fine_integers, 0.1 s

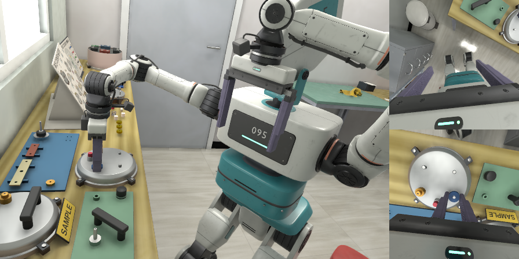R 444 -353 856, 0 0 -100, 55 84 0, 31. L 303 36 1103, 0 0 -100, 0 -100 0, 128. Base. Camera 839 305 1360, -72 -56 -42, -66 73 16
44403,-35266,85572,8984,30089,29,3129,30280,3595,110295,31401,6,4,12800,0,0,0

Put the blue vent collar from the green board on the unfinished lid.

44399,-35267,85255,8988,30084,38,2865,30279,3597,110297,31400,7,2,12800,-12,-1,0
